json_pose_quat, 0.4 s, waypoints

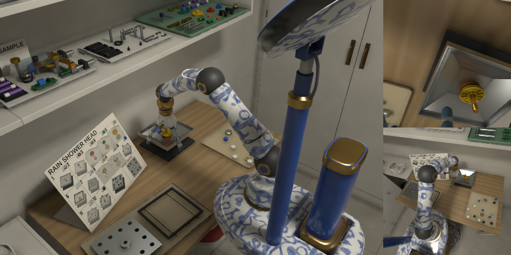R 588 -32 130, 1 0 -100, 99 -14 1, 142, tips 0 -90 142, 77 45 142, -78 45 142. Base. Camera -332 851 1118, 53 -61 -59, -76 -65 -2
{"arm": {"position": [0.588, -0.032, 0.130], "rotation": [0.004, 0.754, 0.657, 0.003], "gripper": 0.142, "thumb": [0.000, -0.090, 0.142], "index": [0.077, 0.045, 0.142], "middle": [-0.078, 0.045, 0.142]}, "base": [0.000, 0.000, 0.000]}

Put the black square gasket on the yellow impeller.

{"arm": {"position": [0.517, 0.034, 0.121], "rotation": [0.001, 0.668, 0.744, 0.001], "thumb": [0.000, -0.088, 0.143], "index": [0.075, 0.043, 0.144], "middle": [-0.073, 0.043, 0.144]}}
